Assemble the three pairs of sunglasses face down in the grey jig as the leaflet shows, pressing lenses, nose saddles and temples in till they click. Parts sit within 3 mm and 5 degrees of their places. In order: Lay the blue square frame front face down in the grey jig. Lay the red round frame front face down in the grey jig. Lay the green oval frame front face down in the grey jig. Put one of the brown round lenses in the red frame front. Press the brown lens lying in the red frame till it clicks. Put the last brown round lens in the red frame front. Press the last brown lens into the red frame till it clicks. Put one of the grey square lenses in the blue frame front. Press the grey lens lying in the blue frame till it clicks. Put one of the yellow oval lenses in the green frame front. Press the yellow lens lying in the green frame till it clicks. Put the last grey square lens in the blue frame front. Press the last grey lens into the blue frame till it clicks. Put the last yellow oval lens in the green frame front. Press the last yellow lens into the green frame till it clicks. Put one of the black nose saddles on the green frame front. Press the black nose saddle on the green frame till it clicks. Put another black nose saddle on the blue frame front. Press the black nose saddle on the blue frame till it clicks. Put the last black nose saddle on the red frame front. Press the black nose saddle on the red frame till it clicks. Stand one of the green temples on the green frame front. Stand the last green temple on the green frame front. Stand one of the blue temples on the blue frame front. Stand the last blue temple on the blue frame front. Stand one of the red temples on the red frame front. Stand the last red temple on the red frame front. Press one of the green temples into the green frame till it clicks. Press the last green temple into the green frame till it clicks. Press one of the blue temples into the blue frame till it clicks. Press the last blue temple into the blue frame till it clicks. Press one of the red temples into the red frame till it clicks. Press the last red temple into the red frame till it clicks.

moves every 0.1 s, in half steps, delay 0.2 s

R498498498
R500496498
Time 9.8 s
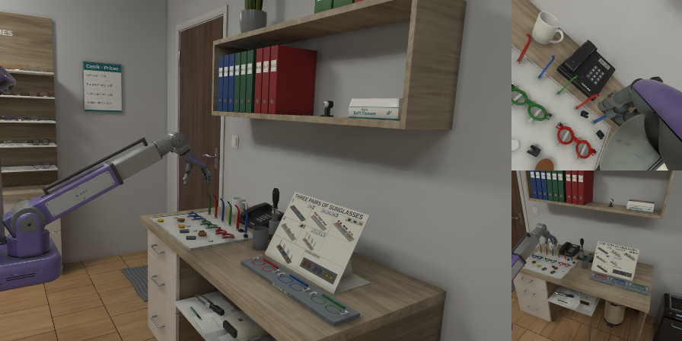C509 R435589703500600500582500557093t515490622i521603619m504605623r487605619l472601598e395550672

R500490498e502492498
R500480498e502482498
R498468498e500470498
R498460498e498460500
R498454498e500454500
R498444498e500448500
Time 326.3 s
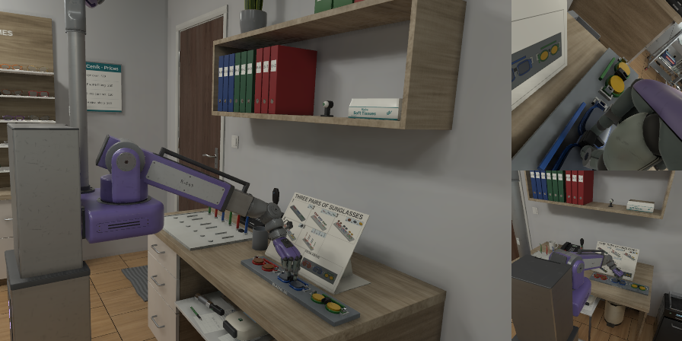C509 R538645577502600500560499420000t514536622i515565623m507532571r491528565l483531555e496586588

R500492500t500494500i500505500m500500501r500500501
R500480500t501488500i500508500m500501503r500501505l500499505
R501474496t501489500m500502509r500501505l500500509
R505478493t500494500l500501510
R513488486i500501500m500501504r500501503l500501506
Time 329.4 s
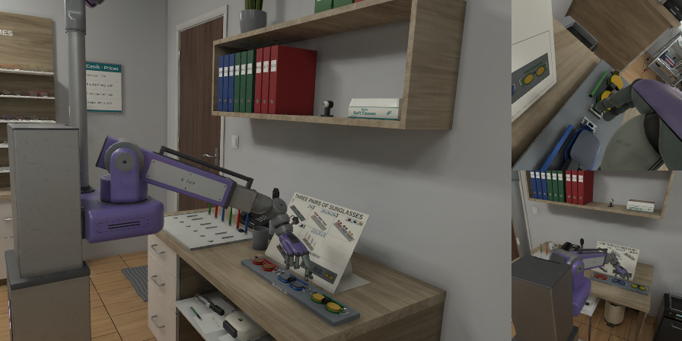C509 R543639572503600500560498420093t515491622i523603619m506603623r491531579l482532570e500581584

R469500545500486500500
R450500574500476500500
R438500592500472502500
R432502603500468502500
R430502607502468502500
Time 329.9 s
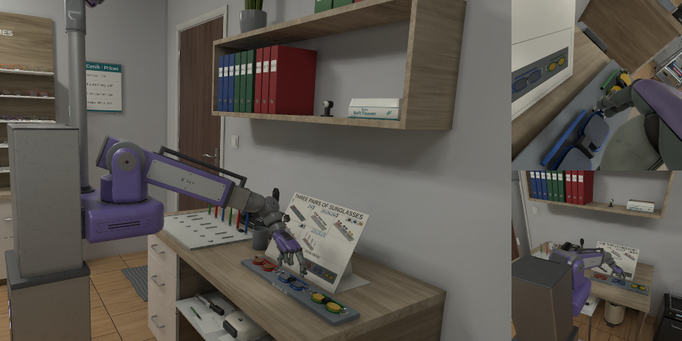C509 R534640585503600500570498428093t515491622i524604619m506605623r491531579l482532570e490581592

R430502607502466500500
R430502607502466500500
R430502607502466502500
R430502607502468502500
R431502607502466502500
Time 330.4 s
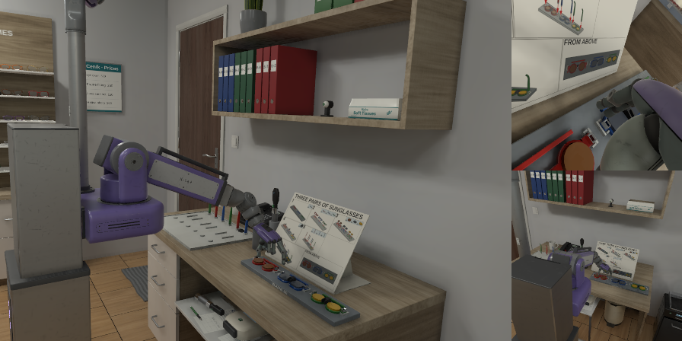C509 R518640611503600500587498450093t515491622i524604619m506605623r491531579l482532570e472581607

R431502607502466502500
R432502605502466502500
R430502607502466502500
R430502607502466502500
R431502607502466502500
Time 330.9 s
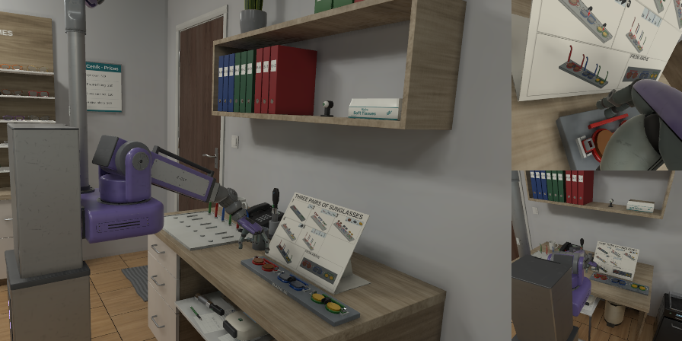C509 R501641637502600500597498476093t515491622i524604619m506605623r491531579l482532570e458582622

R435502610502466502500
R441504611502464502500
R446504614502462502500
R452506617502462502500
R460508621502460502500
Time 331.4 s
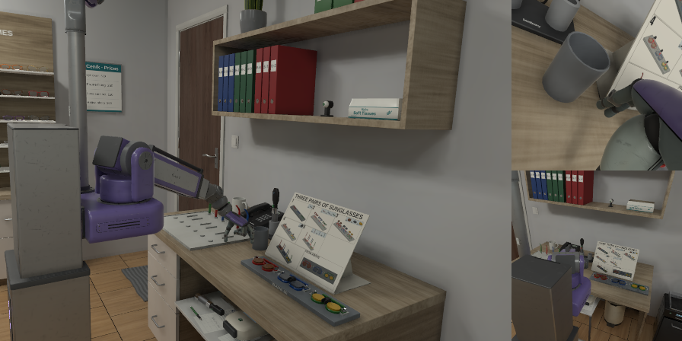C509 R486642663501600499600499505093t515491622i524604619m506605623r491531579l482532570e447583638

R465510624502458502500
R471508625502458500500
R475508624502458500500
R478508622502458500500
R478510618502458502500
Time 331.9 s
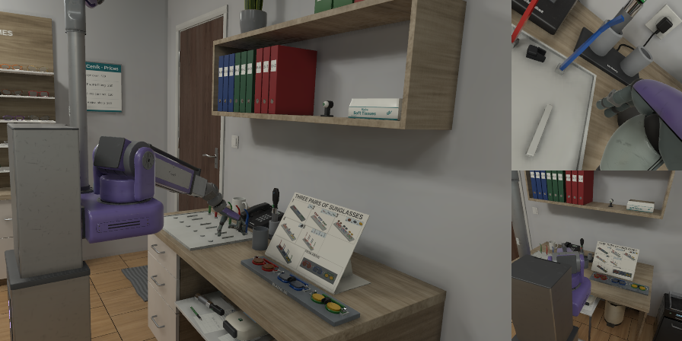C509 R477645693501600499593500538093t515491622i524604619m506605623r491531579l482532570e444586657

R482508596502466500500
R489504569502476500500
R495500536502486500500
hold
hold
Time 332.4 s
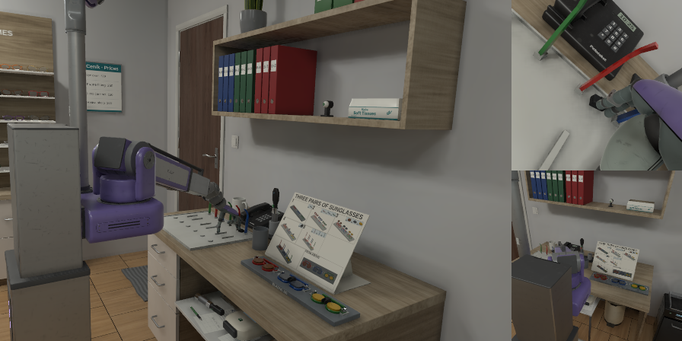C509 R473647713501600499580500559093t515491622i524604619m506605623r491531579l482532570e445588672

hold
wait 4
R500496498
hold
hold
hold
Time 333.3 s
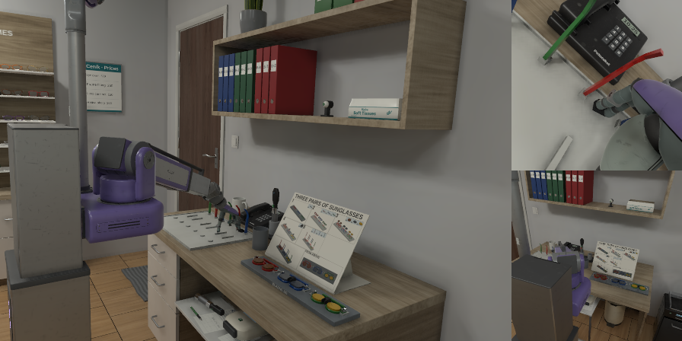C509 R473647714500600499580500560093t515491622i524604619m506605623r491531579l482532570e445588672

R515500507502502500500
R530502516
R541502522
R539504521
R526506515
R513510506
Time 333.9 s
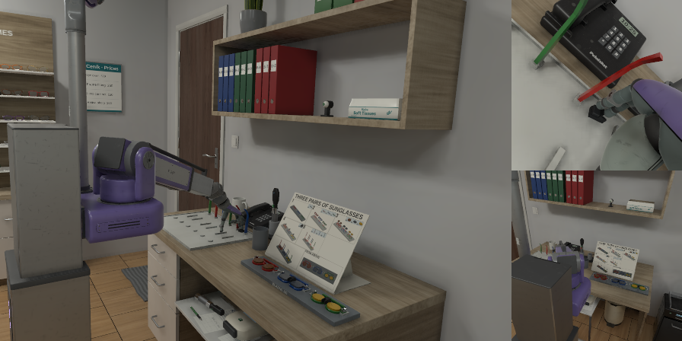C509 R479647717500600500581500559093t515491622i524604619m506605623r491531579l482532570e451589676

R504512499
R502512498
R500508498
hold
hold
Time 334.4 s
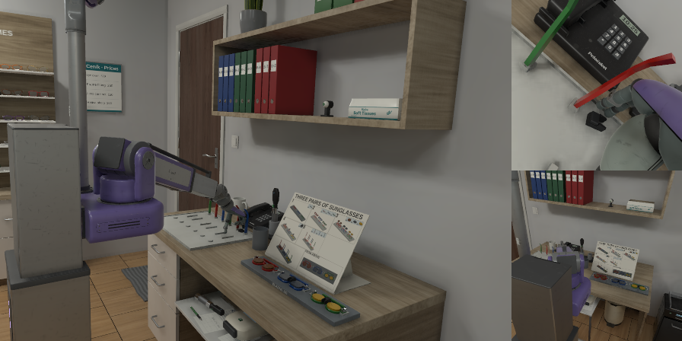C509 R481650719500600500580500559093t515491622i524604619m506605623r491531579l482532570e452592677

hold
Rt500504500i500497501m501497500
R499496496t500508500i500494502m501493500
Rt500510500i500491503m500491500
R497496495t500510500i500490503m500490500
Rt500510500i500490502m500489500
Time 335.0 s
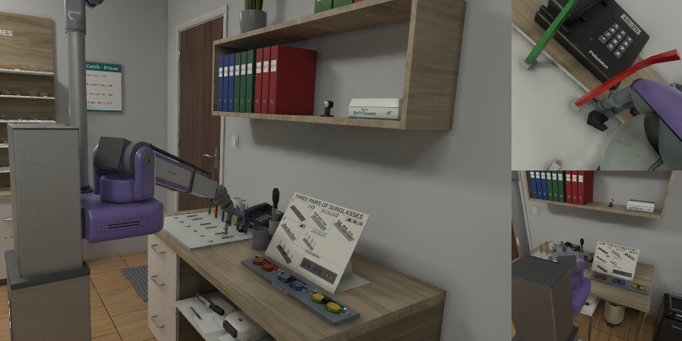C509 R481650718500600500581500559085t515498622i524598621m507598623r491531579l482532570e452592677

R496498497t500511500i500490501m500489500
Rt500510500i500489501m500489500
R497498495t500507500i500489500m500489500
Rt500505500i500489500m500489500
Rt500505500i500492500m500489500
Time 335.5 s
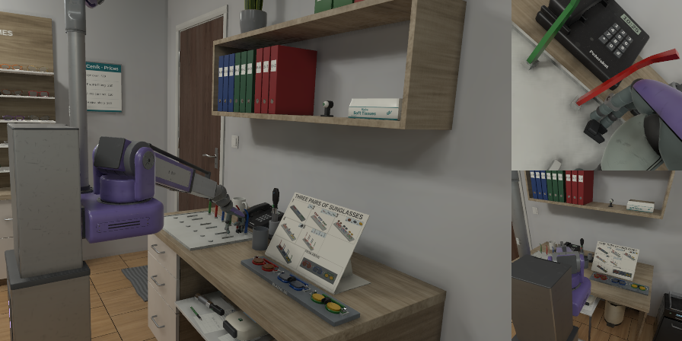C509 R481650718500600500581500559053t515513622i524581623m506581623r491531579l482532570e452592676

R498498498t500506500i500495500m500494500
R496498497t500507500i500495500m500495500
Rt500507500
R497498495t500499499i500496499m500497499r500500499
Rt500504498i500495499m500496498r500499497l501500499
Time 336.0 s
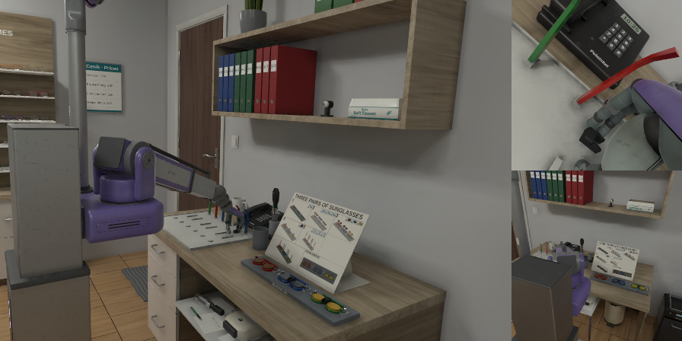C509 R480650718500600500581500559032t515522622i524570623m506569623r491531579l482532570e451592676

R497496495t500503500i500500499m500501500r500500499l501500501
Rt500502500i500501500m500500501l500500501
Rt500505499i500499500m500498499r500500498l501500499
R498498498t501510498i499495500m500495498r500499496l501499496
R496498497m500495498r500499496l502499496
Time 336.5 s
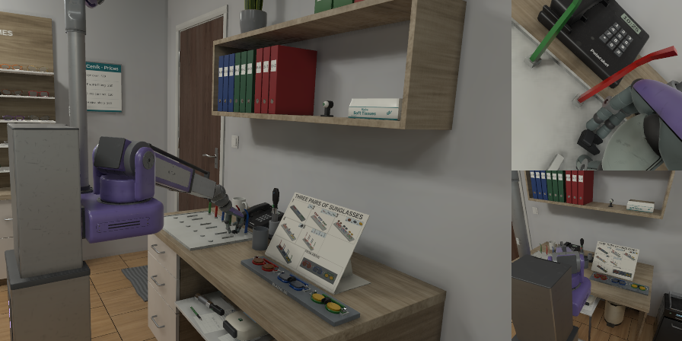C509 R479650717500600500581500559027t515526621i524568622m506567623r491531578l482532570e451591676

R497498495t501507498r500499496l502499496
R497498495t499493502i501505501m500505502r500501503l500501502
Rt499491503i501506501m500506502r500501503l500500503
R498498498r500501503
R498498498t500497501i500501500l500501502
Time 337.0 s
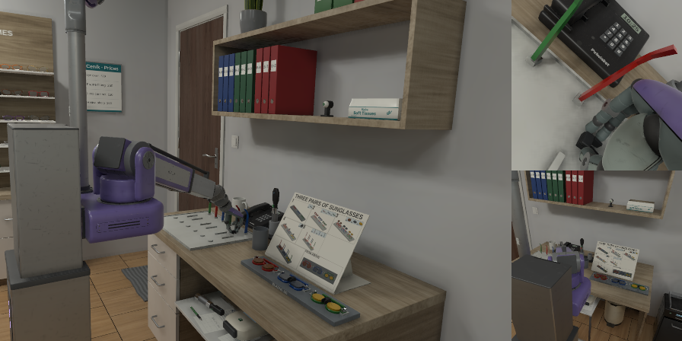C509 R479650717500600500581500559024t515528621i524568623m506567623r491531577l483531567e450592675

Rl500501502
Rt500501500
Rl500501502
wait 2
R505498497500504502500t500505500i500496500m500496500l500500501
R509498498500508502500t500506500i500494500m500495500
R507498497t500506500i500494500m500495500
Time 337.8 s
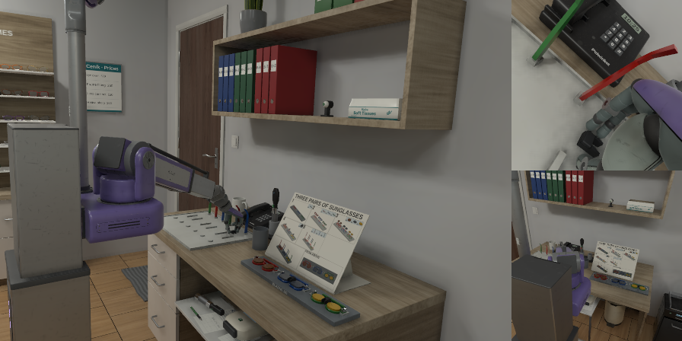C509 R479650717500600500581500559026t515527622i524568623m506568623r491532579l482532570e450592675

Rt500506499i500494499m500495500
Rt500505500i500495499m500495500
R500498498t500500499i500501500m500495500
Rt500504498i499500500m500498499
Rt501509496i499497499m500497498r500499496l501499497
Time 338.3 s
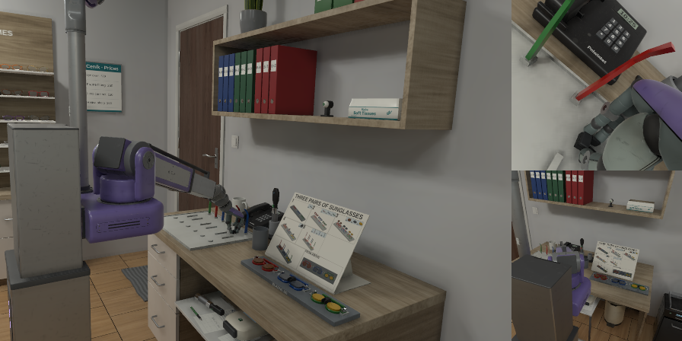C509 R480650717499600500583501556014t515532623i524561623m506562624r491532579l482532570e451591676

Rt501510497i499496499l501499496
Ri500496499m499496498r500499496l502499496
Rt500508498r500499496l502499496
Rr500499496l501499496
Rr500499496l501499496
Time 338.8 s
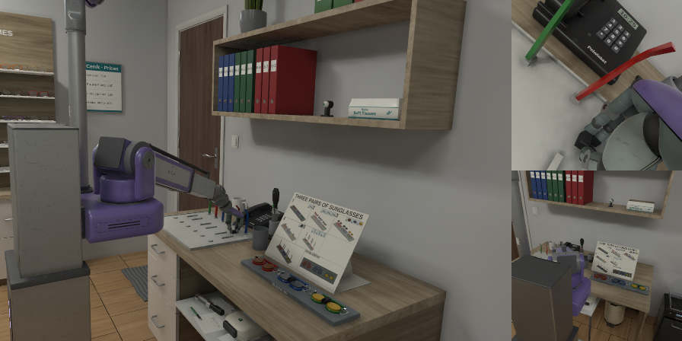C509 R480650717499600500583501556013t516534622i524562623m506562623r492530574l484531565e451591676

Rr500499496l501500496
Rr500499496
Rr500499496l500500498
R498496498r500499496l500500498
R495482493
R492468486502502500500r500500496l500501499
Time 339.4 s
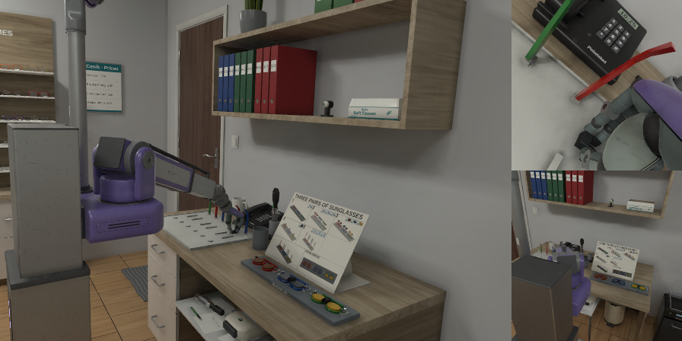C509 R480650717499600500583501556013t515534622i524562623m506562623r492528568l484530559e451591676

R491468474502508500500
R491478458500514500500
R491488427500524498500
R489490396500536498500i499495499r500500497
R488490378500542500500
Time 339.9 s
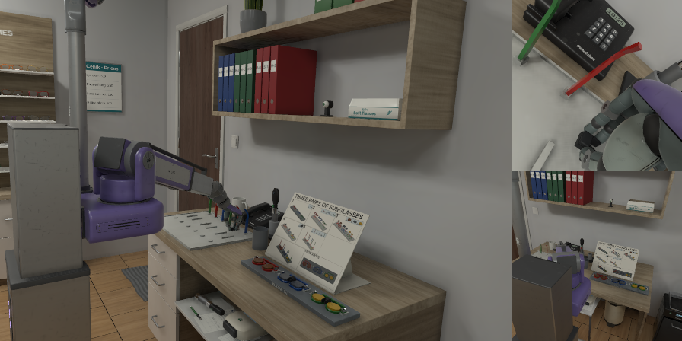C509 R478645709500600501587500549013t515534622i524562623m506562623r492528565l483531557e447587669

R490490376500544500500
R498492378500544500500
R508492381498544500500
R517492383498546500500
R525492385498546500500
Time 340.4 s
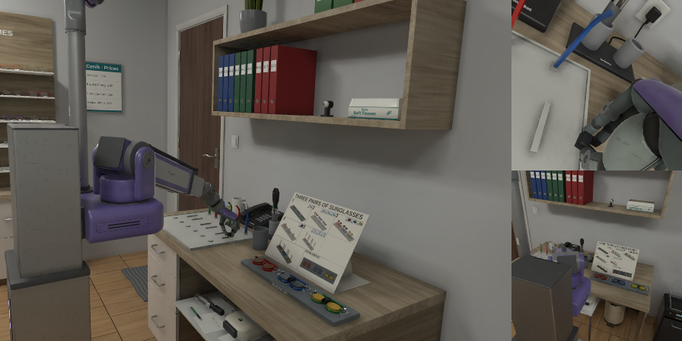C509 R476643680500600502599499515013t515534622i523561623m506562623r492528564l483531557e441584649

R535492388498544498500
R543490390498544498500
R548490393498544500500
R552490392498546500500
R552492394498546500500
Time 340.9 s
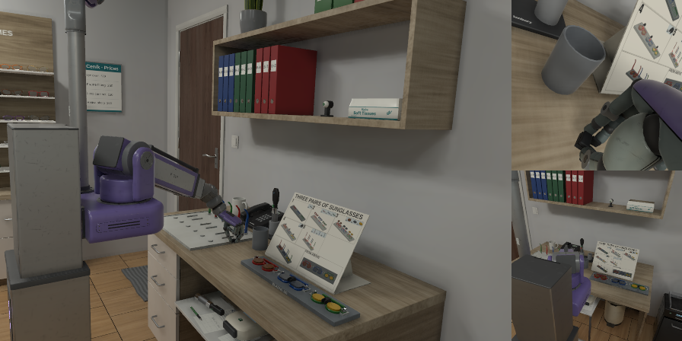C509 R485641653502600502598499478013t515534622i523561623m506562623r492528564l483531557e445582634

R554492394498546498500
R554490394498544498500
R554490396498544498500
R555494400498544500500
R557498411498544500500
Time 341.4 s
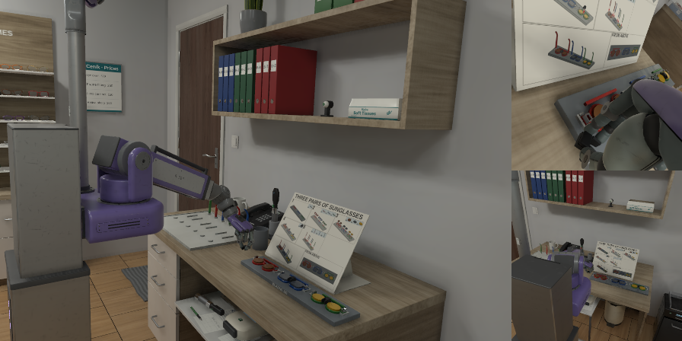C509 R497639628503600501583498444013t515534622i523561623m506562623r492528564l483531557e457580621

R560504426498544500500
R559508446498544498500
R552514471498536498500
R542516491498526500500
R526510501498514500500
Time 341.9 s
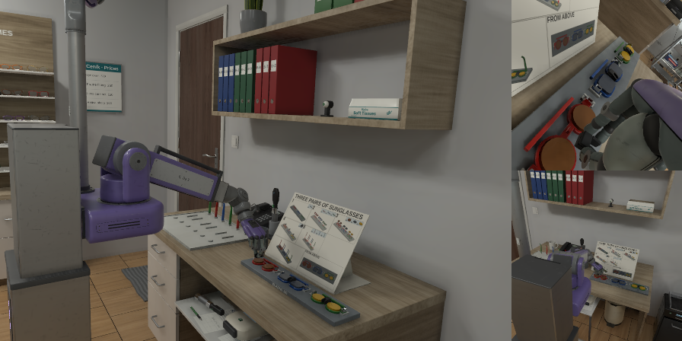C509 R511640612503600500559498419013t515534622i523561623m506562623r492528564l483531557e473582617

hold
hold
hold
hold
R498512498500502498500
R496522497
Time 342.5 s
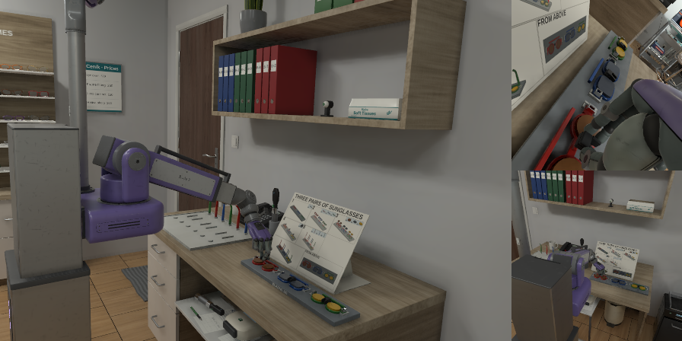C509 R514642612503600499553497416013t515534622i523561623m506562623r492528564l483531557e477583619

R496520499
hold
hold
R500498498
hold
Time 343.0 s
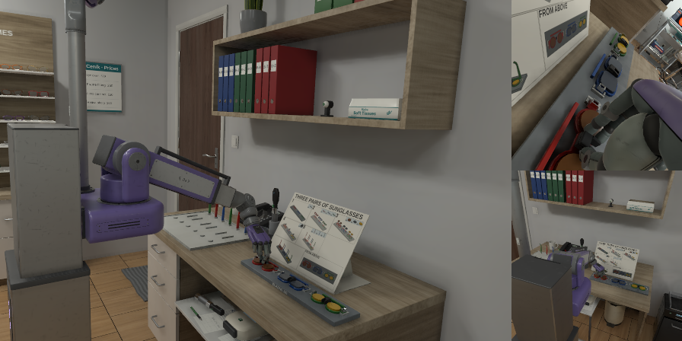C509 R513645612504600499553496415013t515534622i523561623m506562623r492528564l483531557e477586619

Rt500504499i500498500m500498500r500500499l501500500
R500500498t501500500i500501500m500501500r500500499l500500499
R500502498t500499500r499500500l500500501
Rr499500500l500500501
Rt500499500i500501500m500501500r500500501
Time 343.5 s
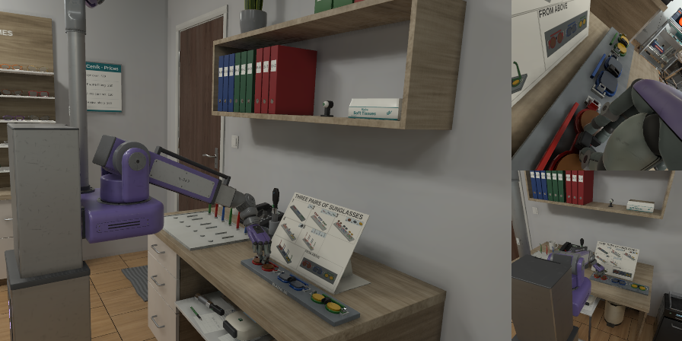C509 R514645612504600499553497415015t515533622i524562623m506563623r492528564l483531556e477586619

Rt500498500i500502500r501500500
R500492498t500495500i500505500m500504500
R500480498t500494500i500504500r500500499
R503476496i500502500r499500503l500500504
R505480495r499499505l500500505
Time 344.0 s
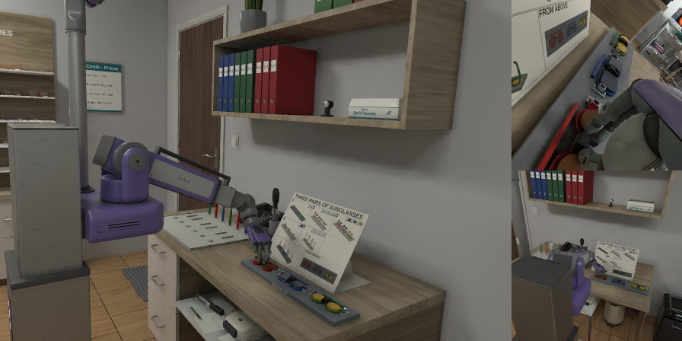C509 R514644612504600499553497415021t515529622i524566623m506566623r493528565l483531557e477585619

R512488490i500501500m500501500r499502508l500501509
R519494483r500502506l500501506
R522502482r500501504
R515510484r500501503l500500502
R508516491t500501500r500501503l500501502
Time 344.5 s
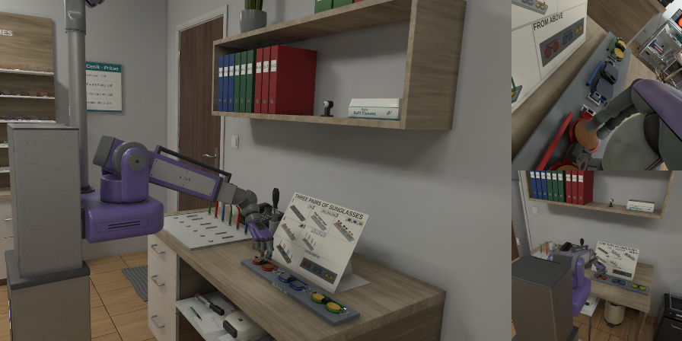C509 R516641610504600499553497415026t515527622i524568623m506568623r492530574l483531565e479583617

R503522496r499501503l500501505
R500522498
R500522498r500501501
hold
Rt499500502l500500501
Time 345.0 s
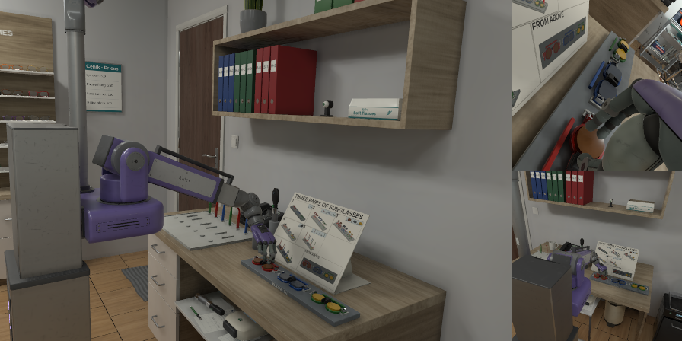C509 R518643609504600500553497415026t515527621i524568623m506568623r491531578l482532570e480585616

R503504496
R503480496
R502470498t499499502
R500474500498500498500t500500501
Rt500500499
